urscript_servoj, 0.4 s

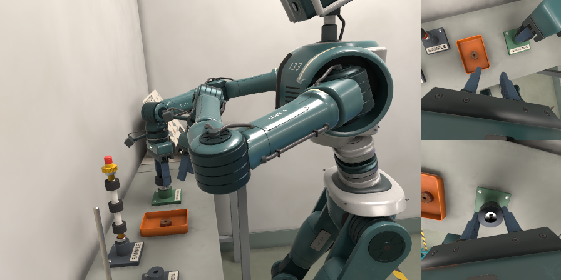R joints 81 13 -88 75 -97 87 -152, 510 -24 68, -2 2 -100, 55 -83 -2, 48. L joints 74 42 -75 129 -117 91 63, 407 104 136, 36 -13 -93, -33 -94 0, 42. Torso joints 412. Base. Camera 235 903 441, 12 -96 -26, -99 -11 -8
servoj([1.4154, 0.2333, -1.5349, 1.3034, -1.6931, 1.5217, -2.6589]) # right
rq_move(144) # right
servoj([1.2896, 0.7353, -1.3031, 2.2476, -2.0348, 1.5831, 1.0995]) # left
rq_move(158) # left
set_torso([0.412])
set_base([0.000, 0.000, 0.0000])

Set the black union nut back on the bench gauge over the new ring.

servoj([1.4122, 0.2448, -1.5360, 1.3164, -1.6974, 1.5153, -2.6571]) # right
rq_move(167) # right
servoj([1.2898, 0.7346, -1.3030, 2.2465, -2.0343, 1.5834, 1.0992]) # left
